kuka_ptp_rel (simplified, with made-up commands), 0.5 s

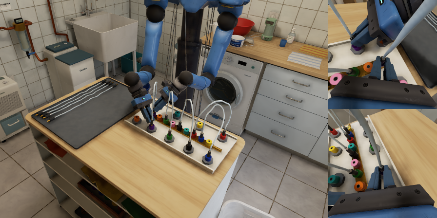R joints 1 24 94 34 -86 136, 661 -105 70, 47 55 -69, 76 -65 1, 13. L joints -25 17 105 23 -80 153, 560 -100 71, 41 -61 -68, -83 -55 -1, 13. Torso joints 627. Base. Camera 1554 90 820, -79 -12 -60, -18 98 5

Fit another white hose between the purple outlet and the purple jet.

R: PTP_REL {A1 -0.06, A2 -0.08, A3 0.39, A4 0.00, A5 -0.31, A6 0.29}
R: GRIP(27.9)
L: PTP_REL {A1 -0.20, A2 -0.12, A3 0.41, A4 -0.25, A5 -0.24, A6 0.17}
L: GRIP(28.3)
